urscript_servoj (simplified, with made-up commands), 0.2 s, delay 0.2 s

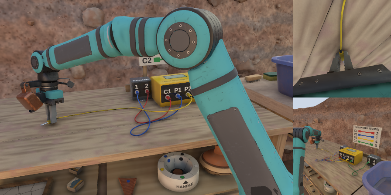R joints -65 24 79 8 77 -90, 382 765 22, -13 6 -99, -45 -89 0, 12. Camera -267 306 355, 93 11 -35, 10 -99 -5
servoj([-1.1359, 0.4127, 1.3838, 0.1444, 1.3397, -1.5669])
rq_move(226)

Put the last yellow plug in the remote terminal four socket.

servoj([-1.1051, 0.2921, 1.4537, 0.1416, 1.3621, -1.4065])
rq_move(255)
